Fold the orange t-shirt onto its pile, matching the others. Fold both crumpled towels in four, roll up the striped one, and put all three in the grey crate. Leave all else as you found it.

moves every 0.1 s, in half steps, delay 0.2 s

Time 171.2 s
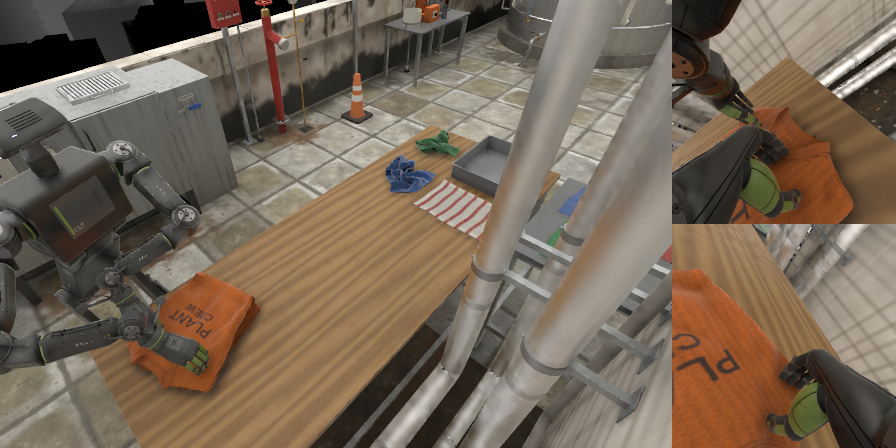C543 R386760387500600500599500487050t515514625i521579625m504579626r487580622l472582610e292698361 L344760404500600500426500567050t515485624i521421626m504420625r487421622l472418609e363712489

R499512503 L499512503
R499508503 L499508503
R499504503 L499506503
R498502501
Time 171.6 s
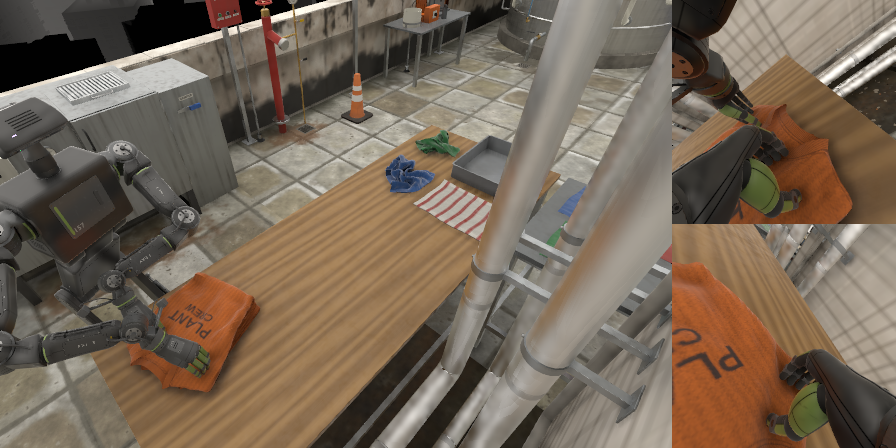C543 R386763387500600500599500487050t515514625i521579625m504579626r487580622l472582610e292700362 L344763404500600500426500567050t515485624i521421626m504420625r487420622l472418609e362713489

hold
hold
hold
R499500503 Lm501501500r500499499
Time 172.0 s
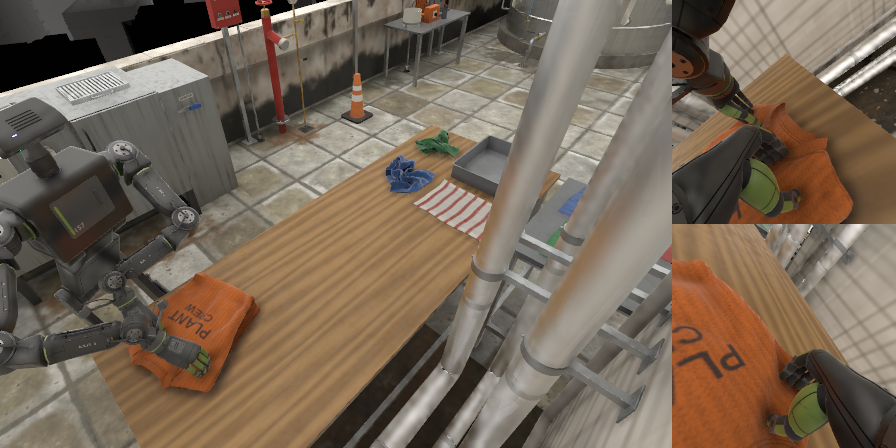C543 R386764387500600500599500487050t515514625i521579625m504579626r487580622l472582610e292700362 L344764404500600500426500567050t515485624i521421626m504420625r487420622l472418609e362713489

R499502503 L499502503
R499504503 L499504503
hold
Lr500500501
hold
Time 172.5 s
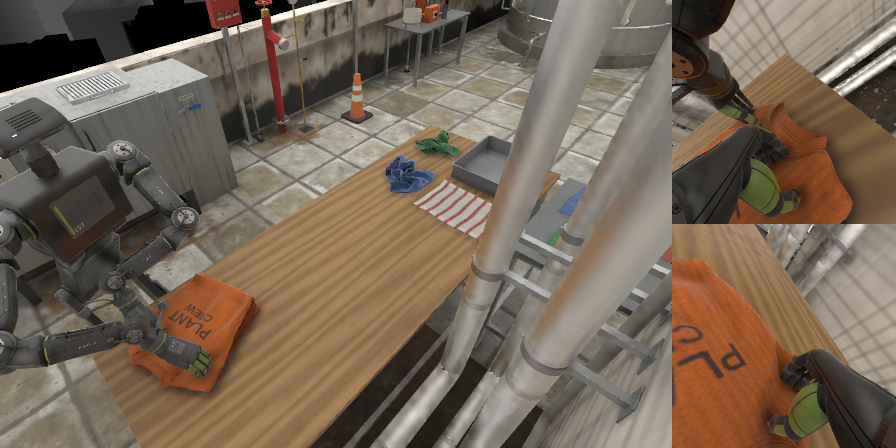C543 R386764387500600500599500487050t515514625i521579625m504579626r487580622l472582610e292700362 L344764404500600500426500567049t515485624i521421626m505421625r487420621l472418609e362714489

Lm499500500
Lt501501500
L501500502
L501502502
L499504503
Lr501500500
Lt500500501
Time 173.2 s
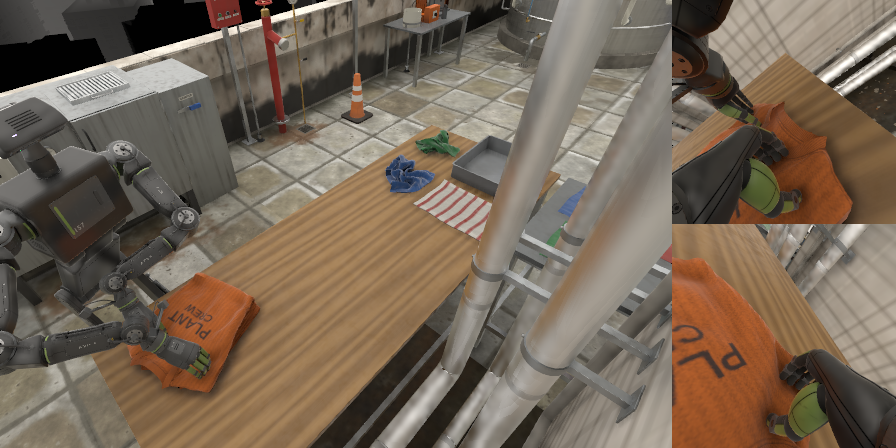C543 R386764387500600500599500487050t515514625i521579625m504579626r487580622l472582610e292701362 L344765404500600500426500567050t515486624i521421626m504421625r487420622l472418609e362714490

Rt500500499
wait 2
R499502503 L498502501
R499504503 L499504503t500501499m501500500r499500500e492510502
Rt500501501 L499504503e492512502
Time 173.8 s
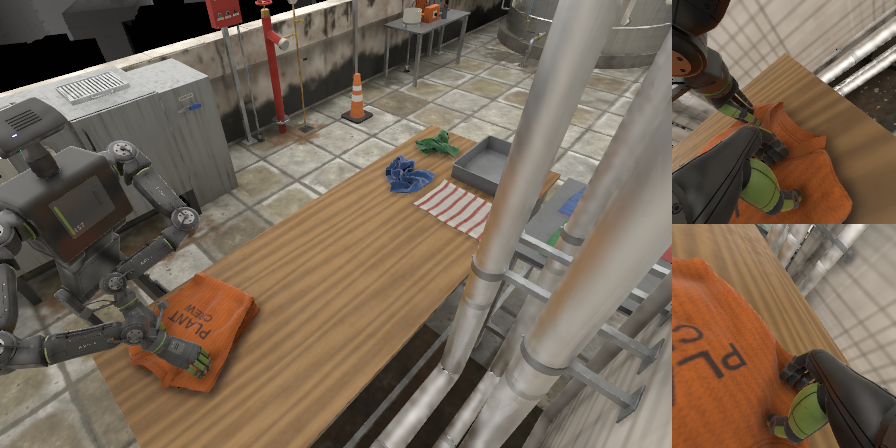C543 R386764387500600500599500487050t515514624i521579625m504579626r487580622l472582610e292701362 L344765404500600500426500567050t515486625i521421626m504421625r488420622l472418609e362714489

hold
Lm500499500
hold
hold
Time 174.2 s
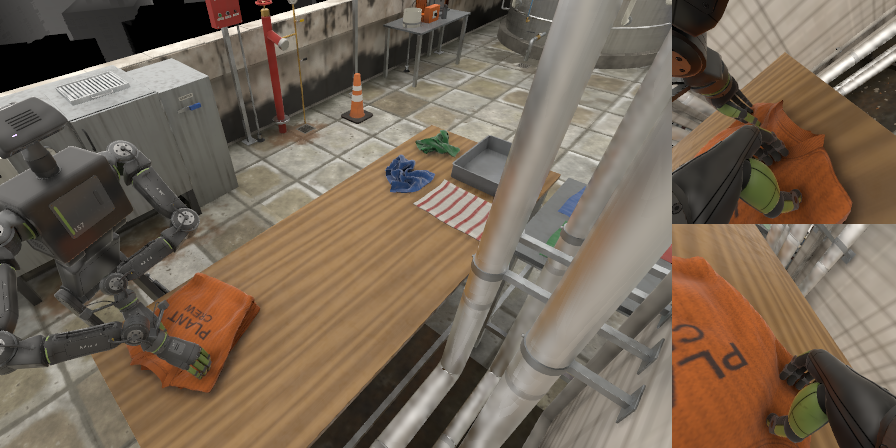C543 R386765387500600500599500487050t515514624i521579625m504579625r487580622l472582610e292701362 L344766404500600500426500567050t515486624i521421626m504421625r487420622l472418609e361716490

L499502503
L499504503i500499500
L499504503
Rm500500499 Lt500500501m500500501
L499502503
hold
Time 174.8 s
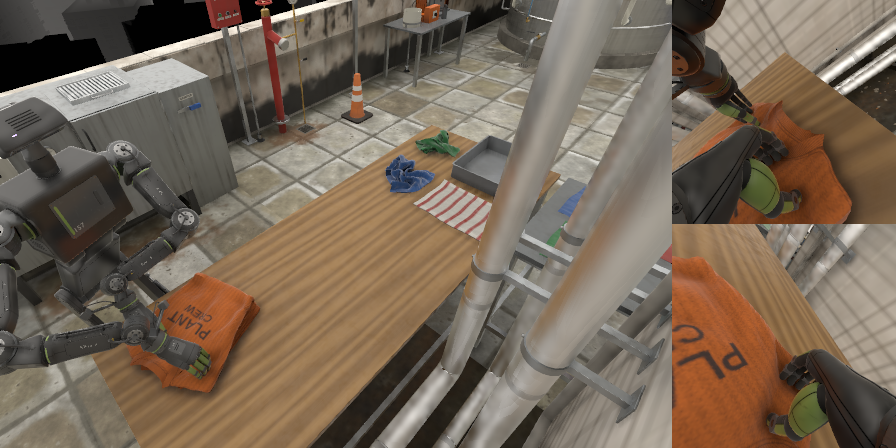C543 R386765387500600500599500487050t515514624i521579625m504579625r487580622l472582610e292701362 L344766404500600499426500567050t515486625i521421626m504421626r487420622l472418609e361716490

Rm500500501
hold
Rt499500500 Lm500499500r500500499
Ri499499500 Lt500500499
Li501500499
hold
Lt500501500r500500501
Li500500501
Ri501500500 Li499500501
hold
Rt501500500m500501499
Ri500501500
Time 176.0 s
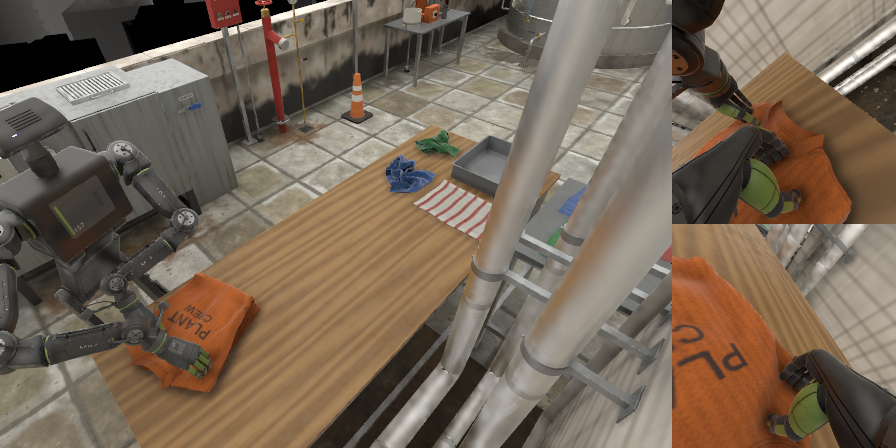C543 R386765387500600500599500487050t515514624i521579625m504579626r487580622l472582610e292701362 L344767404500600499426500567050t515486624i521421626m504420625r487420622l472418609e361716490

hold
hold
Rm500500501
Lt501501501
Rt499500500
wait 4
Lt500500499m499500500
Ri500499500
hold
hold
Li501500499
Lt501501500m501500500
Lm501499501
hold
Rm501500500 Lt500501501i499500501
Rt500500499
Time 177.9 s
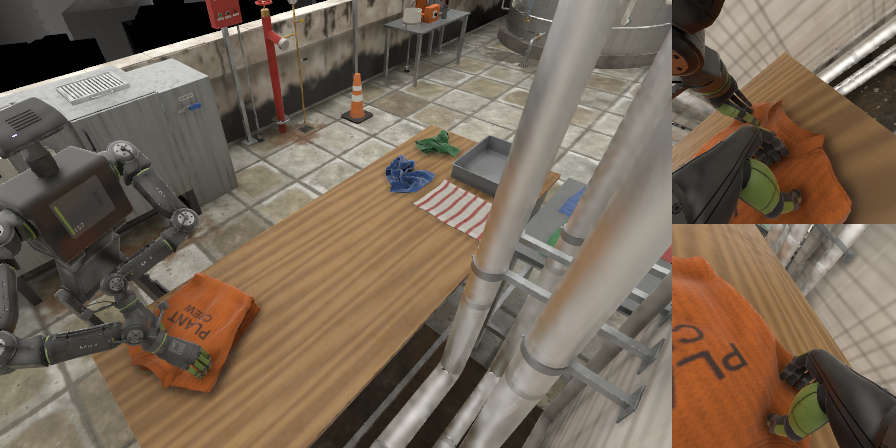C543 R386765387500600500599500487050t515514624i521579625m504579625r487580622l472582610e292701362 L344767404500600499426500567051t515486624i521421625m504421626r487420622l472418609e361716490

Rt500504500i500498500m500499500r500494500l501494500 Lt500496500i500501500m500501499r500506500l500506500
Rt501510499i500495499m499497499 Lt501488498i500505499m500504499
Rt501515498i500492499m500496499 Lt501482497i500509499m500505499
Rm500496499r500497500l500497500 Lm500505500r500504500l500503500
Rt500510499i500494500m500496500r500497500l500496500 L501500502i500506500m500505500r500505500l500504500
R496500502t500503500i500497500r500496500l500496500 Lt500497500m500505500r500506500l500505500
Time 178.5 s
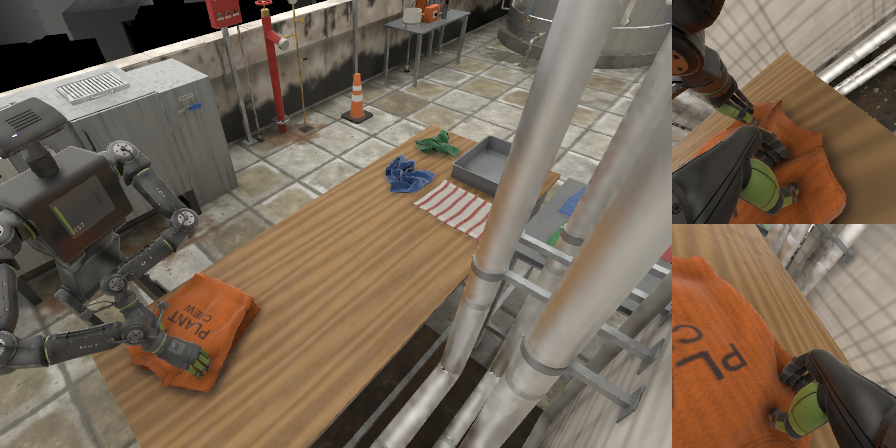C543 R386765387500600500599500487034t515525623i521573625m504575624r487573622l473576610e292701362 L344767404500600499426500567031t516472623i521428624m504425625r487425622l472424609e361716490

Rm500497500r500496500l500496500 Lt500500501i500501500
Rt500499500i500498500r500496500l500496500 Lt500505501i500498500m500501500r500501500l500499500
Rt500498500i500499500 L499502503t499509502i500496501m500498501r500497500l500495500
Rt500498501m500499501 Lt499509501i500495501r500496500
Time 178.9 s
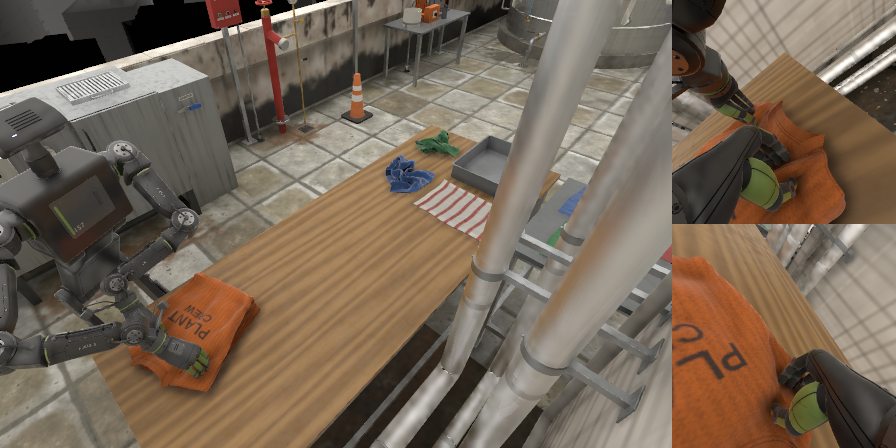C543 R385765387500600500599500487030t515527623i521571625m504572624r487569622l473570610e291701362 L344766404500600499426500567027t516472623i521430624m504428625r487429622l472428609e361716490

Rt500498501m500500501 Lt500508501m500498500r500497499
Rt500498501r500499500 Lt500506500i500497500r500498499
Rm500499500r500498500l500499500 Lt500505500m500499500r500498500
Li500498500
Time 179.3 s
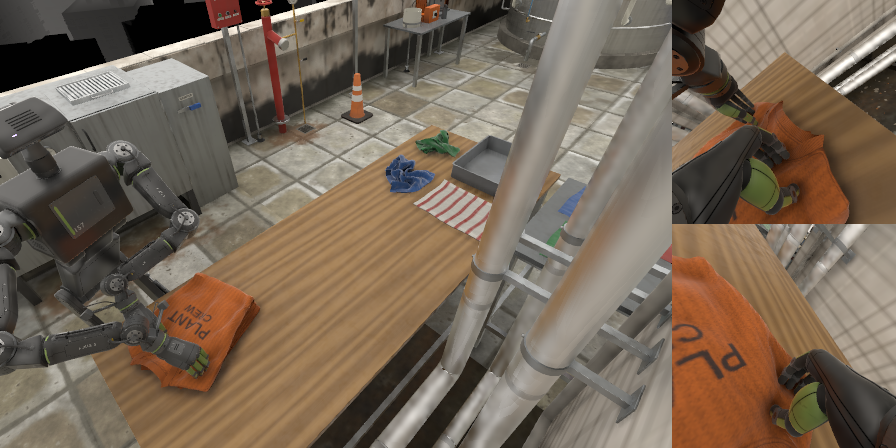C543 R385765387500600500599500487032t515525624i521571625m504572625r487567622l473569610e291701362 L344767404500600499426500567039t515480624i521426625m504426625r487426621l472424609e361716490

R497500503r501500500 L501500502t500497500i500502500r500505500l501505500
Rt500498500i500501500m500501500r500503500l500503500e504492498 Lt501487498i500506499m500502499
Rt500497500r500506500l500506500 Lt502479496i500511498m500505499
Rt500496500i500502500r500507500l500506500 Lt502479495i500511498m500505499r500503500l500502500
Rm500501500 Lt501490498i500506499m500504500r500504500l500503500
